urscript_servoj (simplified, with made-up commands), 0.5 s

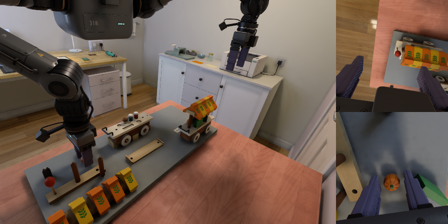R joints 87 55 -122 109 -57 -12 51, 389 -312 41, 0 0 -100, -100 1 0, 40. L joints 120 22 -129 71 -74 34 135, 604 238 331, 0 0 -100, 0 -100 0, 94. Torso joints 624. Base. Camera 839 -454 486, -54 67 -51, 74 66 9
right: servoj([1.5206, 0.9607, -2.1352, 1.9062, -1.0011, -0.2155, 0.8976])
right: rq_move(146)
left: servoj([2.0891, 0.3794, -2.2485, 1.2473, -1.2842, 0.5992, 2.3606])
left: rq_move(0)
set_torso([0.624])
set_base([0.000, 0.000, 0.0000])

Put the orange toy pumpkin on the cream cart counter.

right: servoj([1.5200, 0.9620, -2.1339, 1.9054, -1.0015, -0.2154, 0.9044])
right: rq_move(247)
